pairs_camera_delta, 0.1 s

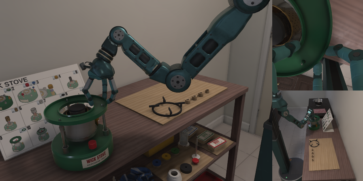R -124 35 865, 1 94 35, 87 -18 45, 45, tips 0 -46 152, 21 12 149, -19 11 148. Base. Camera 557, -6 -92 -39

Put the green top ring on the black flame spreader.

position x=+0 y=+0 z=+0 rotation rx=-0.1 ry=-0.1 rz=+0.2 grip=-13 thumb thumb_x=+0 thumb_y=-1 thumb_z=+0 index index_x=+1 index_y=+0 index_z=+0 middle middle_x=-1 middle_y=+0 middle_z=+0 | base forward=+0 left=+0 turn_left=+0.0
